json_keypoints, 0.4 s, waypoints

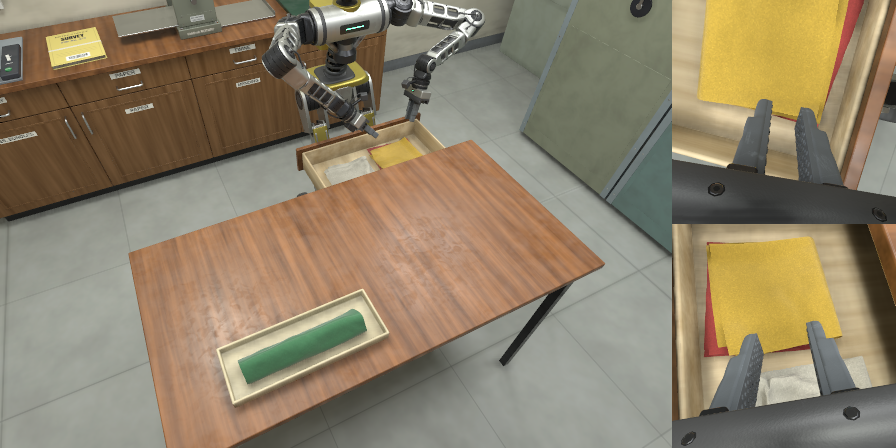R 333 -23 838, 23 67 -70, 95 0 31, 36. L 301 168 831, 19 -31 -93, -98 -1 -20, 20. Base. Camera 1467 -711 1845, -59 28 -76, 42 91 1
{"right": {"points": [306.3, -104.0, 922.0, 306.6, -23.4, 828.8, 360.2, -23.1, 846.2]}, "left": {"points": [277.6, 204.5, 943.2, 281.3, 167.6, 827.3, 320.8, 168.0, 835.5]}, "base": [0.0, 0.0, 0.000]}

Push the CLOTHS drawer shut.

{"right": {"points": [305.4, -103.9, 922.3, 305.8, -23.2, 829.0, 359.4, -23.0, 846.5]}, "left": {"points": [276.3, 204.9, 943.2, 280.5, 167.6, 827.4, 320.0, 168.0, 835.7]}, "base": [-70.8, 0.0, 0.000]}
